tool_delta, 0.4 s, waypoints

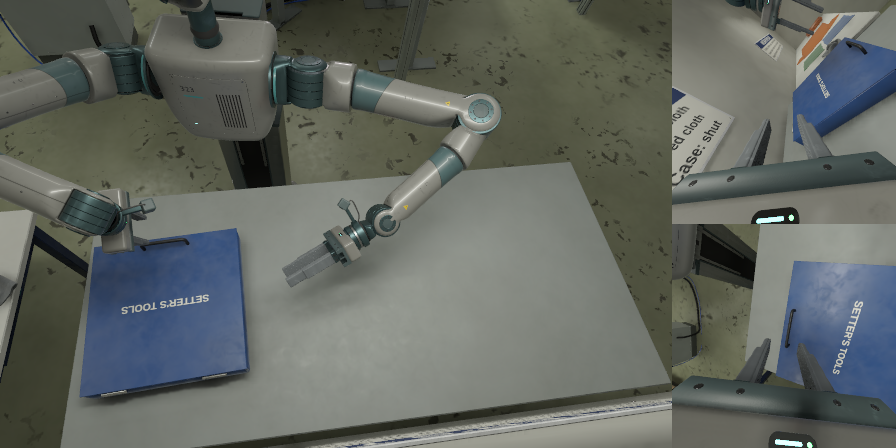R -437 909 437, -6 94 33, 17 33 -93, 50. L -74 931 334, -85 19 -49, -23 70 67, 49. Base. Camera 2045, 3 89 45, 100 -4 0

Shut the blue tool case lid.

done
